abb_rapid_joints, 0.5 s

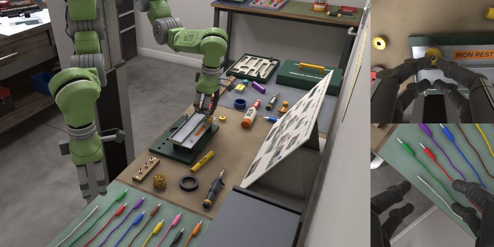R joints 50 -25 70 68 118 150 110, 319 -480 994, 0 0 -100, 75 -66 0, 56, tips 18 -36 147, 18 36 147, -18 36 147, -18 -36 146. L joints -30 -28 73 60 128 140 -115, 384 11 955, -7 1 -100, -3 -100 0, 5, tips 17 12 149, 18 -9 146, -18 -10 147, -18 10 147. Torso joints 815. Base. Camera 792 -871 1551, -40 73 -56, 87 49 1
T_ROB_R: MoveAbsJ [49.9,-24.9,70.4,68.1,118.3,150.2,109.8], vmax, fine, tool0;
T_ROB_R: g_MoveTo 55.6;
T_ROB_R: Set_thumb [18.4,-36.0,146.8];
T_ROB_R: Set_index [18.4,35.6,146.8];
T_ROB_R: Set_middle [-18.4,36.2,146.5];
T_ROB_R: Set_ring [-18.4,-36.0,146.4];
T_ROB_L: MoveAbsJ [-30.3,-27.7,73.4,59.7,127.8,140.2,-114.9], vmax, fine, tool0;
T_ROB_L: g_MoveTo 4.9;
T_ROB_L: Set_thumb [16.7,11.8,148.8];
T_ROB_L: Set_index [18.4,-9.2,146.2];
T_ROB_L: Set_middle [-18.4,-9.9,146.7];
T_ROB_L: Set_ring [-18.4,9.7,146.6];
Set_torso [814.8];
Set_base [0.0,0.0,0.0];

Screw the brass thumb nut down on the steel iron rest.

T_ROB_R: MoveAbsJ [49.9,-24.8,70.3,68.1,118.4,150.1,109.9], vmax, fine, tool0;
T_ROB_R: g_MoveTo 55.5;
T_ROB_R: Set_thumb [18.4,-35.4,146.8];
T_ROB_R: Set_index [18.4,35.5,146.9];
T_ROB_R: Set_middle [-18.4,36.3,146.5];
T_ROB_R: Set_ring [-18.4,-35.6,147.1];
T_ROB_L: MoveAbsJ [-30.0,-21.6,59.2,72.0,129.3,141.8,-61.9], vmax, fine, tool0;
T_ROB_L: g_MoveTo 5.8;
T_ROB_L: Set_thumb [16.7,12.0,148.9];
T_ROB_L: Set_index [18.4,-9.3,146.2];
T_ROB_L: Set_middle [-18.4,-9.8,146.8];
T_ROB_L: Set_ring [-18.4,9.9,146.6];
Set_base [-0.1,-0.1,0.0];
